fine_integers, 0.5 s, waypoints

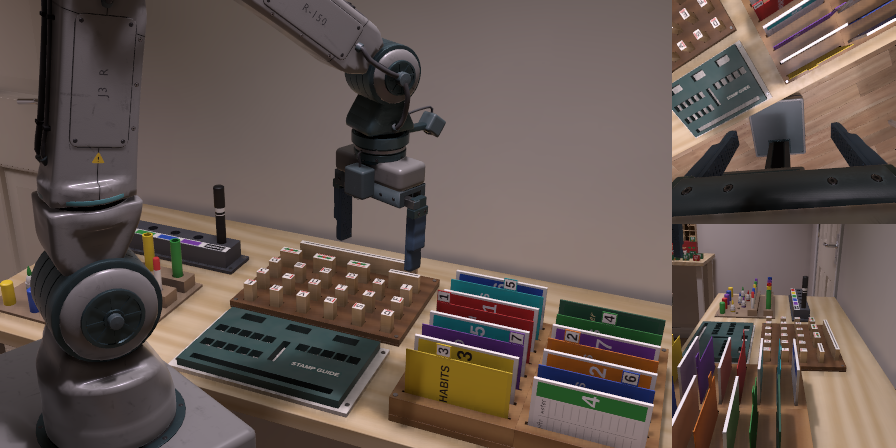R 404 -83 1086, 0 0 -100, 0 -100 0, 110. Base. Camera -271 -719 1532, 63 66 -41, 73 -69 1
40375,-8347,108613,31414,0,-9,11000,0,0,0

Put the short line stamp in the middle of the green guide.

42510,-6902,108633,31250,2162,-129,5821,5,0,0
